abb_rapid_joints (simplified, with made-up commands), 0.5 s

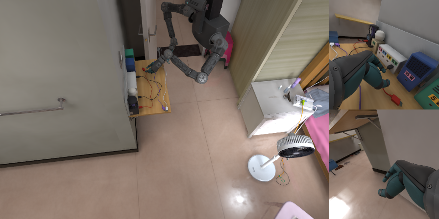R joints 34 71 -101 128 -49 -32 160, 300 -121 545, 6 74 -67, 100 -8 0, 14, tips 15 27 124, 15 68 126, 6 43 74, -10 40 66. L joints 52 24 -41 104 11 -83 107, 679 102 878, 56 -51 -65, -68 -73 -1, 13, tips 15 -27 124, 15 -67 125, 7 -43 73, -10 -41 66. Torso joints 112. Base. Camera 1180 1245 2357, -26 -43 -87, -87 49 1
T_ROB_R: MoveAbsJ [34.0,70.8,-100.6,128.1,-49.3,-32.2,160.1], v10, fine, tool0;
T_ROB_R: g_MoveTo 13.9;
T_ROB_R: Set_thumb [15.4,26.6,124.3];
T_ROB_R: Set_index [15.2,67.5,125.6];
T_ROB_R: Set_middle [6.4,43.5,74.1];
T_ROB_R: Set_ring [-9.8,40.1,65.7];
T_ROB_L: MoveAbsJ [51.7,24.0,-41.2,103.5,11.3,-83.4,106.7], v10, fine, tool0;
T_ROB_L: g_MoveTo 13.3;
T_ROB_L: Set_thumb [15.4,-26.8,124.0];
T_ROB_L: Set_index [15.2,-66.9,125.3];
T_ROB_L: Set_middle [6.7,-43.3,73.4];
T_ROB_L: Set_ring [-10.1,-40.5,66.0];
Set_torso [112.5];
Set_base [0.0,0.0,0.0];

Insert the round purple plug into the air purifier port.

T_ROB_R: g_MoveTo 14.1;
T_ROB_R: Set_thumb [15.8,26.0,124.3];
T_ROB_R: Set_index [14.7,67.8,125.5];
T_ROB_R: Set_middle [6.2,43.5,74.1];
T_ROB_R: Set_ring [-9.8,40.4,65.7];
T_ROB_L: MoveAbsJ [47.0,31.5,-36.7,109.9,30.8,-71.8,90.3], v100, fine, tool0;
T_ROB_L: g_MoveTo 13.4;
T_ROB_L: Set_thumb [15.6,-26.4,124.1];
T_ROB_L: Set_index [15.2,-66.2,125.3];
T_ROB_L: Set_middle [5.7,-43.3,74.4];
T_ROB_L: Set_ring [-10.1,-40.5,66.1];
Set_base [0.2,0.2,0.0];
